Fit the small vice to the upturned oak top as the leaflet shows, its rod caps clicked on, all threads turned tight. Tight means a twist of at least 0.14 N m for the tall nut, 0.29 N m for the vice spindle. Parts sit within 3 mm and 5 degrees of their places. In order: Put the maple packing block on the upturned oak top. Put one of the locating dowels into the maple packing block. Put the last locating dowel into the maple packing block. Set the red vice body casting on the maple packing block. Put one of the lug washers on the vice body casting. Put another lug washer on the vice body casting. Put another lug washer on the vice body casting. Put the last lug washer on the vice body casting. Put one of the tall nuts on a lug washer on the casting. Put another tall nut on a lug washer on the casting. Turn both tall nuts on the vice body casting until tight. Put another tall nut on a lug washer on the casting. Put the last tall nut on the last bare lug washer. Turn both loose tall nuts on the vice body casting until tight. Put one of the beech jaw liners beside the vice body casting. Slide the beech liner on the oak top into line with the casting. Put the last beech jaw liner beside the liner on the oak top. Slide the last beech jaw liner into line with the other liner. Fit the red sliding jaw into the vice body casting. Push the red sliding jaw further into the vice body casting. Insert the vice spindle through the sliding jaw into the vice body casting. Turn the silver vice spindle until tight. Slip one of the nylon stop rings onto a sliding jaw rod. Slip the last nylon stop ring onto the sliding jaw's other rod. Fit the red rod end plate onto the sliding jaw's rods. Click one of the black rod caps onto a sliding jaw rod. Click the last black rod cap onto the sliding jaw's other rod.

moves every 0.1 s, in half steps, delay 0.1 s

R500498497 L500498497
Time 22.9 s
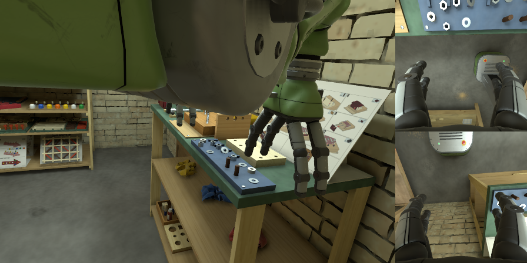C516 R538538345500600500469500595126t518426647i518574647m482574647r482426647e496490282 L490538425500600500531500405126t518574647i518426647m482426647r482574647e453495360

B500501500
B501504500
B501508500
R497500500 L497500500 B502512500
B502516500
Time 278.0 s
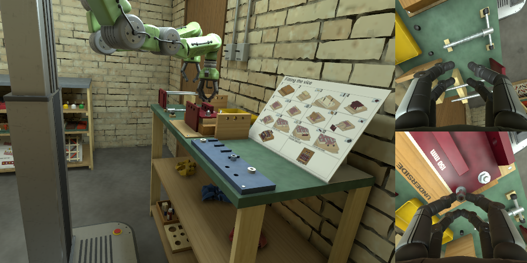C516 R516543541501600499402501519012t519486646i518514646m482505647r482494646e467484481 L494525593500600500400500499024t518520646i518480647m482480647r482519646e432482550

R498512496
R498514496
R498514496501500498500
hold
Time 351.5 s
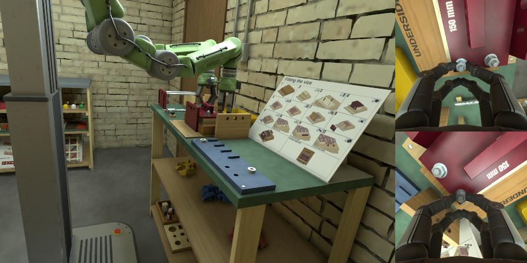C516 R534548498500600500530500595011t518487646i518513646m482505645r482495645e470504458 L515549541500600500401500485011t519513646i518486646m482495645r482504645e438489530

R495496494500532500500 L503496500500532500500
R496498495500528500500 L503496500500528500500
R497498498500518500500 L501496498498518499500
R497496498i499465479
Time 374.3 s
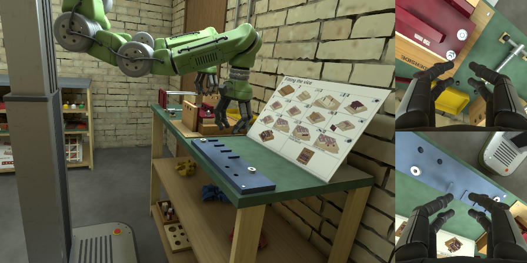C516 R531545428497600504423496564027t518478647i518522647m482522647r482478647e456500430 L513535546500600500423500563027t518522646i518479647m482478647r482522647e438485532

R517496463494524495500
R511496476495516496500
R504496488498508499500
hold
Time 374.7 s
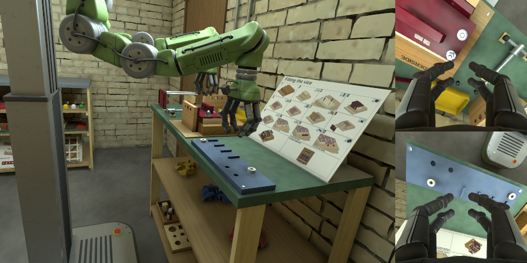C516 R535545421500600500434499576027t518478647i518522647m482522647r482478647e460501427 L513535546500600500423500563027t518522646i518479647m482478647r482522647e438485532

hold
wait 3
R496498502
hold
hold
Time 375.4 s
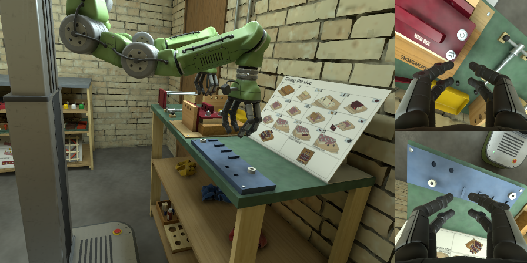C516 R535545420499600500435499576027t518478647i518522647m482522647r482478647e460501427 L513535546500600500423500563027t518522646i518479647m482478647r482522647e438485532

hold
B498502496
B494508486
R496498502 B488517472
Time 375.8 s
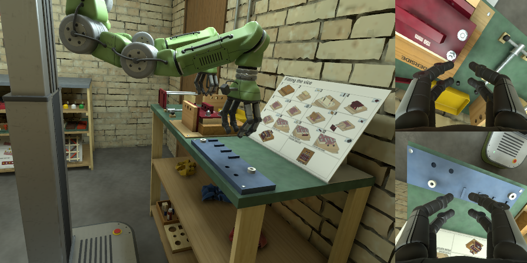C516 R534545420499600500435499576027t518478647i518522647m482522647r482478647e460501427 L514535545500600500423500564027t518522646i518479647m482478647r482522647e438485532

B482527457
B476535444
B472541435
B471544429
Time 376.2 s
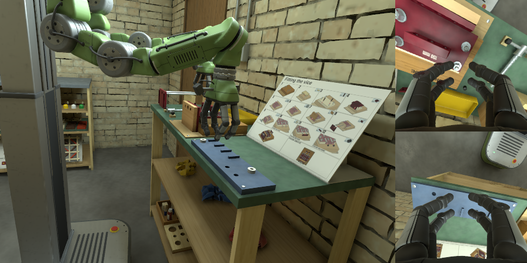C516 R514545409499600501446499584027t518478647i518522647m482522647r482478647e444501427 L511535536500600500432500574027t518522646i518479647m482478647r482522647e435486533

B470546426
B471546426
B472543430
B475538438
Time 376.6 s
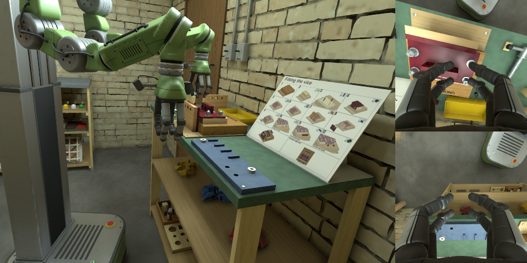C516 R480545399500600501465499594027t518478647i518522647m482522647r482478647e416501431 L504535524500600500450500586027t518522646i518479647m482478647r482522647e430485536

B479531450
B484524462
B490514477
B496505491
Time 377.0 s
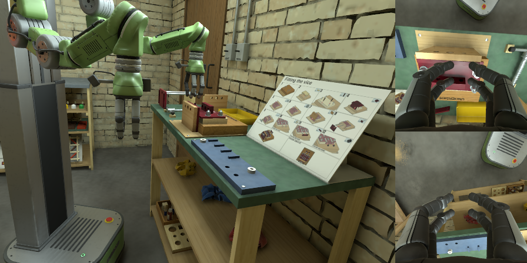C516 R458544397500600500479500598027t518478647i518522647m482522647r482478647e397501437 L499535517500600500462500593027t518522646i518479647m482478647r482522647e427485540

hold
hold
hold
L495496504498500499500
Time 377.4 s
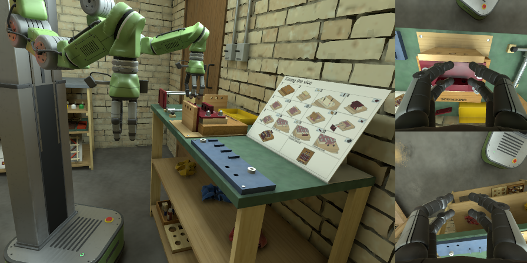C516 R457545396499600501479499598027t518478647i518522647m482522647r482478647e395501438 L499535516499600500463500593027t518522646i518479647m482478647r482522647e427485540

hold
hold
hold
hold
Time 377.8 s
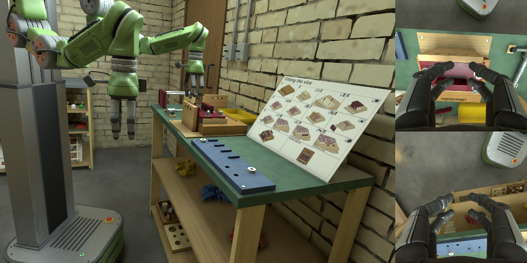C516 R457544397500600500479500598027t518478647i518522647m482522647r482478647e395501438 L498535516500600499463501593027t518522646i518479647m482478647r482522647e426486540

hold
L503498520
L508498543
L515496571
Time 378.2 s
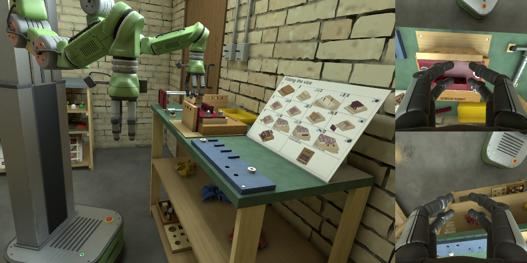C516 R457545396500600501479499598027t518478647i518522647m482522647r482478647e395501438 L500535520500600499463501593027t518522646i518479647m482478647r482522647e427486542

L522496591
L525498604
L526498606
L527496605
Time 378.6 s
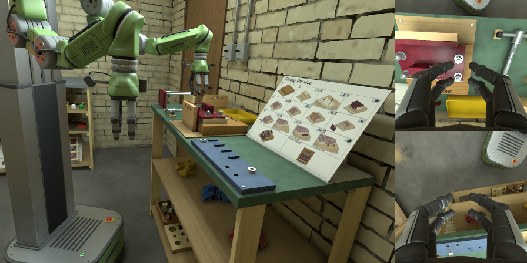C516 R457545396500600501479499598027t518478647i518522647m482522647r482478647e395501438 L505535537500600499463501593027t518522646i518479647m482478647r482522647e429486547

L527496608
L526496606503502500500
L526496606
L526498606
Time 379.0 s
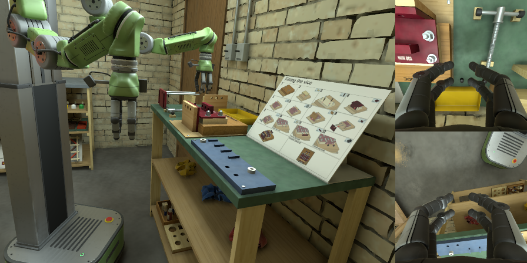C516 R457545396500600501479499598027t518478647i518522647m482522647r482478647e395501438 L511534560499600499463500593027t518522646i518479647m482478647r482522647e434484556

Re503498500 L526498606e535496546
L527498608
L527498605
L524500598
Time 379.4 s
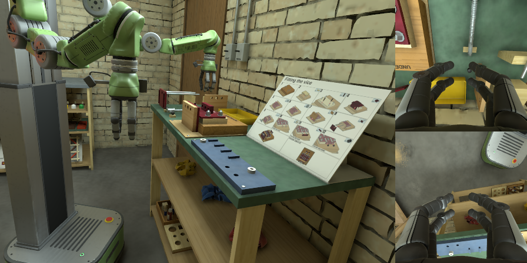C516 R457545397500600501479499598027t518478647i518522647m482522647r482478647e395501438 L517534582499600499464500593027t518522646i518479647m482478647r482522647e442482566

L522506588
L518514573
L514520555
L506524532
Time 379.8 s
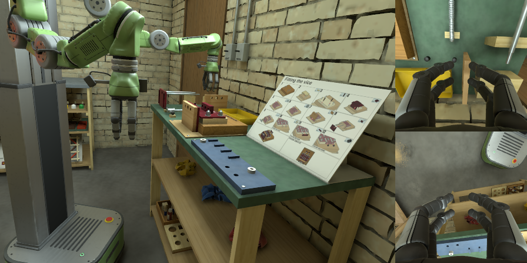C516 R457545397500600501479499598027t518478647i518522647m482522647r482478647e395501438 L522537600499600499463500593027t518522646i518479647m482478647r482522647e449478576

L502522514
L500514503
hold
L498498496
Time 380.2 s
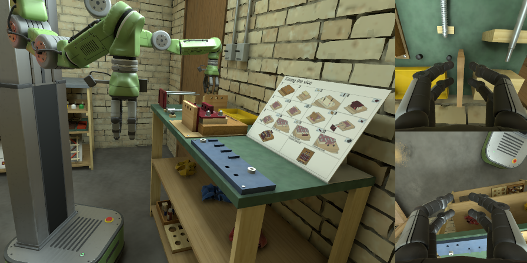C516 R457545397500600500479499598027t518478647i518522647m482522647r482478647e395501438 L523541604499600500463500593027t518522646i518479647m482478647r482522647e450478578

L497498498501502498500
L497498498
hold
L497502498e501488498
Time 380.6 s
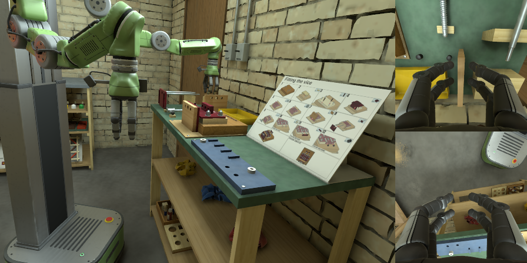C516 R457545397500600500479499598027t518478647i518522647m482522647r482478647e395501438 L523541603500600500464500593027t518522646i518479647m482478647r482522647e450479578

L497514498
L494526498
L492530497
L497520498
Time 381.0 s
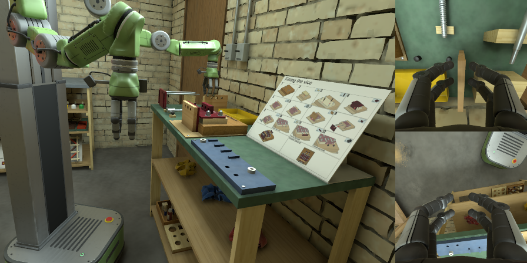C516 R457545397500600501479499598027t518478647i518522647m482522647r482478647e395500438 L523545603500600500464500593027t518522646i518479647m482478647r482522647e450478578

L497512498
hold
hold
L497496500
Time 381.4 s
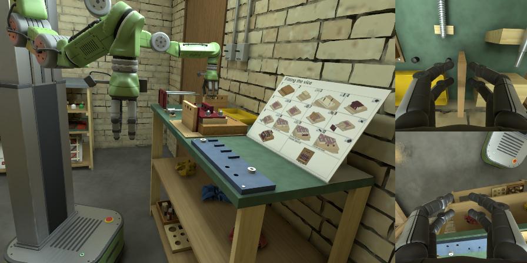C516 R457545397500600501479499598027t518478647i518522647m482522647r482478647e395500438 L523547603500600500464500593027t518522646i518479647m482478647r482522647e449480578

Lt500498500i500503500m500503500r500497500
Lt500495500i500505500m500505500r500494500
Li500505500
Lt500495500i500505500m500505500r500494500
Lt500495500i500505500m500505500r500494500
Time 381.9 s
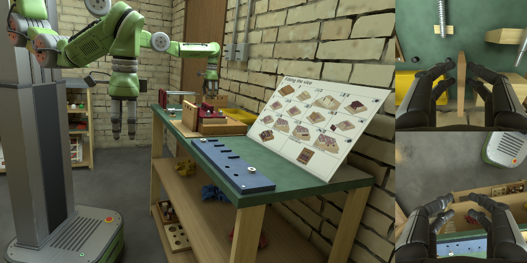C516 R457545397500600501479499598027t518478647i518522647m482522647r482478647e395500438 L523547603500600500464500593019t518517646i518483647m482482647r482517647e449480578

Li500505500m500505500r500494500
Lt500495500i500505500m500505500r500494500
Lt500499500i500503499m500502500r500497499
Lt500490496i500516493m500515494r500484493
Lt500481490i500529484m500528485r500471484
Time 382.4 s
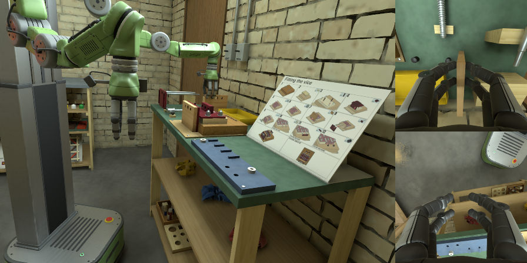C516 R457545397500600501479499598027t518478647i518522647m482522647r482478647e395500438 L523547603500600500464500593012t518513647i518485648m482485647r482513648e449480578

Lt500475486i500536478m500536478r500464477
hold
Lm500534479
Lr500467479
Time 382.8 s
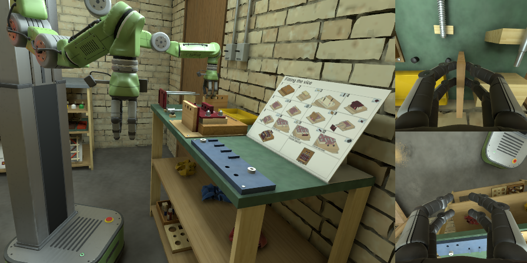C516 R457545397500600500479499598027t518478647i518522647m482522647r482478647e395500438 L523547603500600500464500593009t518512646i518487646m482488646r482511646e449480578

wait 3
L497496498
L497494498
hold
L498496499
hold
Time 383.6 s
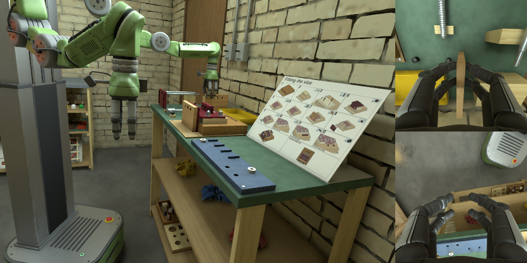C516 R457545397500600500479499598027t518478647i518522647m482522647r482478647e395500438 L523547603500600500464500593009t518512646i518487646m482488646r482511646e449480578

hold
L496480499501502498500
L491464496501506498500
L478452486500520497500
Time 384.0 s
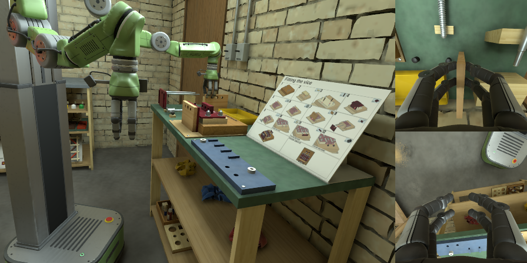C516 R457545397500600500479499598027t518478647i518522647m482522647r482478647e395500438 L523546603500600500465500594009t518512646i518487646m482488646r482511646e449480578

L459448475501536498500
L443456465501554498500e450532473
L435470457502566501500e447538471
L432482454500570503500e449536472
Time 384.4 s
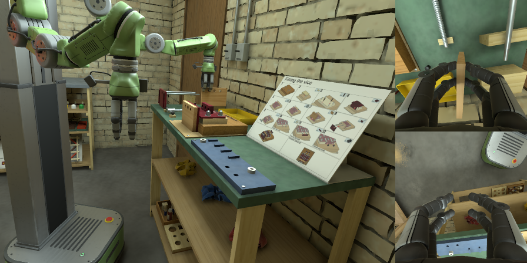C516 R457545397500600500479499598027t518478647i518522647m482522647r482478647e395500438 L516536599502600501488499599009t518512646i518487646m482488646r482511646e441483574

L433488453499570504500
L433494453499572504500
L435494454499572504500
Re503502500 L436494452498572506500e449508475
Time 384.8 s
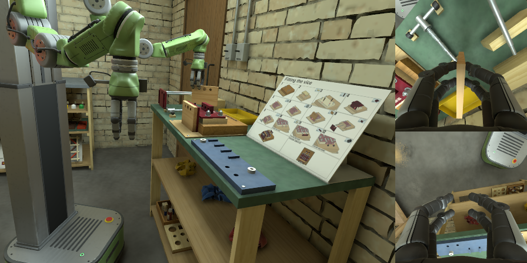C516 R457545397500600501479499598027t518478647i518522647m482522647r482478647e395500438 L500533588501600501545498590009t518512646i518487646m482488646r482511646e426492567

L434494451498572506500
L435494449498570506500
L438496446498570506500
L444498441498566506500
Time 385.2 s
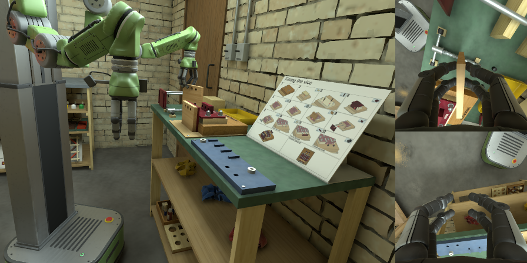C516 R457545397500600501479499598027t518478647i518522647m482522647r482478647e395500438 L489532579499600501579500561009t518512646i518487646m482488646r482511646e417493562

L454506431497560508500
L468514416497544508500
L480520403497526508500
L490518396499508504500
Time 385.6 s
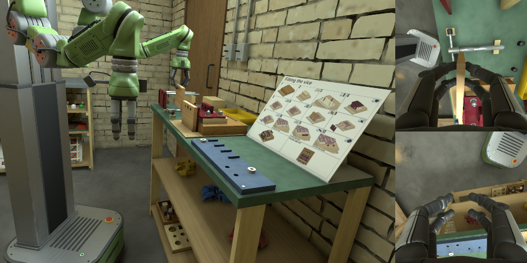C516 R457545397500600501479499598027t518478647i518522647m482522647r482478647e395500438 L478534562495600502598504522009t518512646i518487646m482488646r482511646e408495555

L496514395500494500500
L498518402501484496500
L499522414500482493500
L503524432498484493500
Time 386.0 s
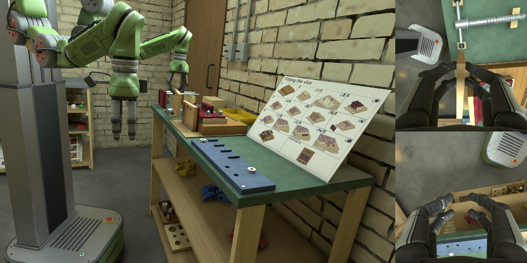C516 R457545396500600501479499598027t518478647i518522647m482522647r482478647e395500438 L478537543495600503597504525009t518512646i518487646m482488646r482511646e407496551

L508522449496486492500
L514520471496490495500
L516516489498496496500
hold
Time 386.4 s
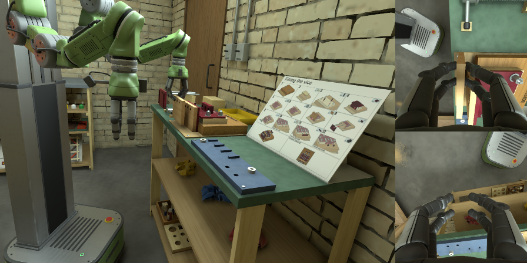C516 R457545396500600501479499598027t518478647i518522647m482522647r482478647e395500438 L480543531499600502594500534009t518512646i518487646m482488646r482511646e408499548

hold
L498498503498498499500
hold
hold
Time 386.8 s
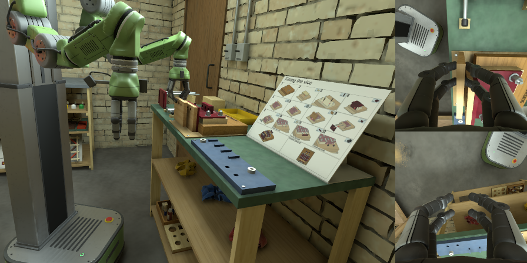C516 R457545396500600501479499598027t518478647i518522647m482522647r482478647e395500438 L481544531500600502594499535009t518512646i518487646m482488646r482511646e408500548

hold
Lr500468480
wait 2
L498500503
hold
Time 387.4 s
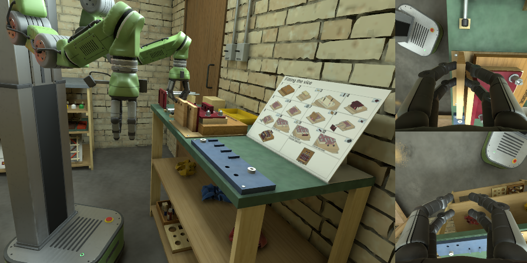C516 R457545396500600501479499598027t518478647i518522647m482522647r482478647e395500438 L481544531500600502594499535009t518512646i518487646m482488646r482511646e408500548

hold
hold
L500500503
L504504505499500502500
L505506506
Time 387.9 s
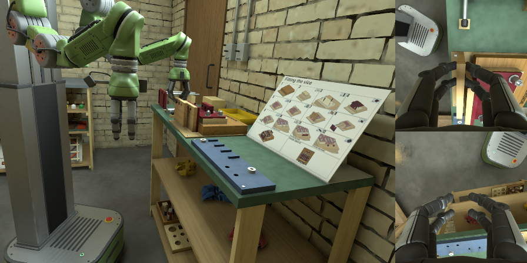C516 R457545396500600501479499598027t518478647i518522647m482522647r482478647e395500438 L482545532499600502593500535009t518512646i518487646m482488646r482511646e409500548

L506504505499500502500
hold
hold
L499500502
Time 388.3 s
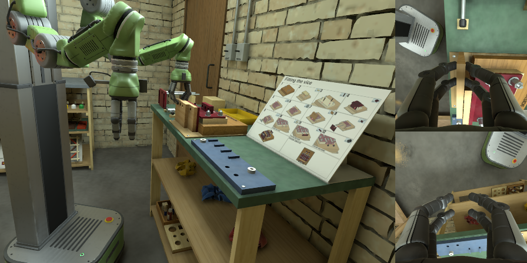C516 R457545396500600501479499598027t518478647i518522647m482522647r482478647e395500438 L483546532498600501593501535009t518512646i518487646m482488646r482511646e410500548

L499502502
hold
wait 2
L499502502500500500500t500488494i500519491m500519491r500482492
Lt500501500i500501500m500501500r500499500
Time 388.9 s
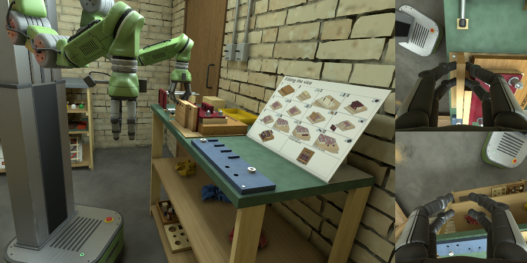C516 R457545396500600501479499598027t518478647i518522647m482522647r482478647e395500438 L483546532499600501593501535009t518512646i518487646m482488646r482511646e410500548

Li500499500m500499500r500501500
Lt500501500i500499500m500499500r500501500
Lt500501500i500498500m500498500r500501500
Lt500502500i500498500m500498500r500502500
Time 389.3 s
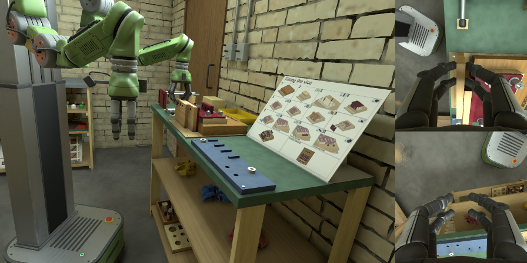C516 R457545396500600501479499598027t518478647i518522647m482522647r482478647e395500438 L483546532499600501593501535013t518514646i518485647m482485646r482513647e410500548

Lt500508500i500493500m500493500r500509500
L496498505t500507500i500494500
L491498518i500496500
L485498536m500498500r500503500
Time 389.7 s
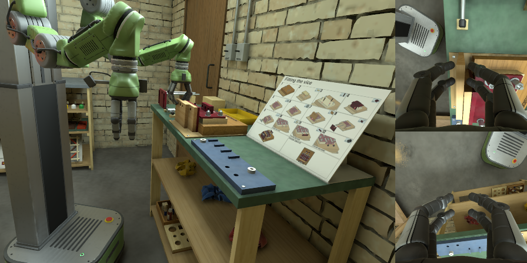C516 R457545396500600501479499598027t518478647i518522647m482522647r482478647e395500438 L483546533499600501593501535027t518521646i518479647m482479646r482521647e410501549

L479500549
L478500553
L480500547498500499500
L479504534494500498500
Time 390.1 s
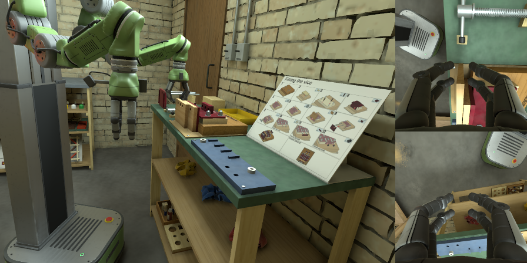C516 R457545397500600501479499598027t518478647i518522647m482522647r482478647e395500438 L479546544499600501593501535027t518522646i518479647m482479646r482522647e405502552

L475512516485500494500
L473516502476500489500
L474514498474502488500
L478510496479502492500
